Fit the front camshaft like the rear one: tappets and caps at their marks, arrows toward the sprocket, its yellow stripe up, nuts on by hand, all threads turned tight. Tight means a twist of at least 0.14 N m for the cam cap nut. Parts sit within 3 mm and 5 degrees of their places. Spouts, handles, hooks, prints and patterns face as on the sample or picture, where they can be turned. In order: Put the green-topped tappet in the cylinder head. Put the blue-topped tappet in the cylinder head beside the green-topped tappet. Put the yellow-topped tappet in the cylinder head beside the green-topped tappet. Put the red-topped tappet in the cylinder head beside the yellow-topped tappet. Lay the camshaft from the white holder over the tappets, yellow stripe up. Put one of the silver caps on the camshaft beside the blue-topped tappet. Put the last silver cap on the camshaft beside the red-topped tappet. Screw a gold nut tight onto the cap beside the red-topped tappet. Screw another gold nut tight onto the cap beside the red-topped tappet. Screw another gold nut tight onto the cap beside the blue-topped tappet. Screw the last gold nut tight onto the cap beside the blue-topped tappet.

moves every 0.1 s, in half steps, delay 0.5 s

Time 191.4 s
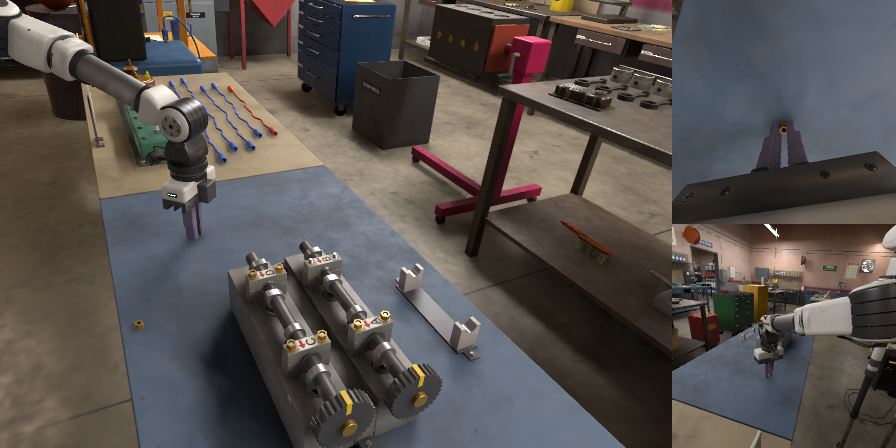C531 R438631450500600500529500596010e354543471

R537454464500460500500
R555456448500444500500
R564456442501436501500
R565456441500432500500
R564458439501432499500
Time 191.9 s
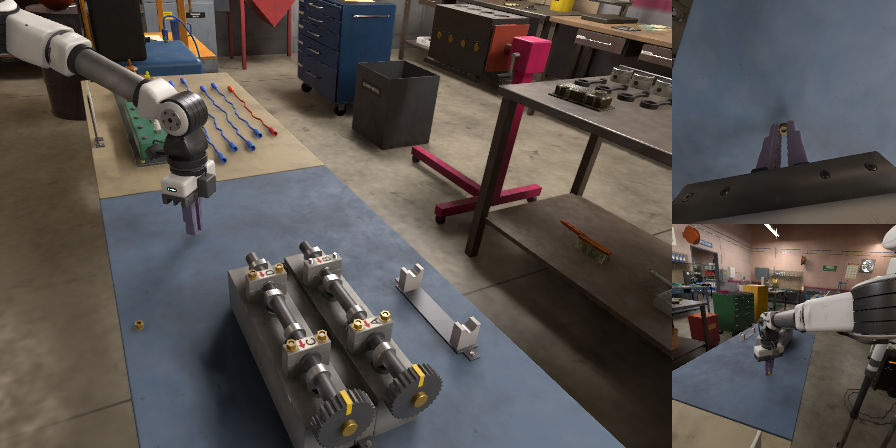C531 R439626449500600500524500597010e355541471

R564458439501432499500
R565458438500432500500
R564458439500432500500
R565458441500432500500
